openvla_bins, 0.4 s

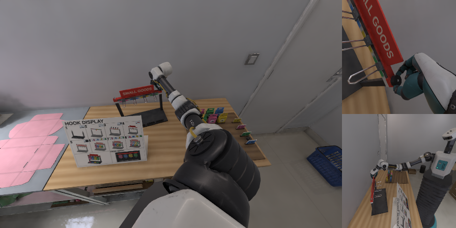R -89 -197 872, 17 53 83, -74 -49 46, 11, tips 9 26 124, 17 62 124, 6 44 68, -9 40 61, -21 40 55. Base. Head -56 46. Camera 732, 0 -69 -72

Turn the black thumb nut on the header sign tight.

128 128 129 127 167 168 0 129 127 128 127 131 129 128 128 126 127 129 126 127 128 126 128 128 128 128 128
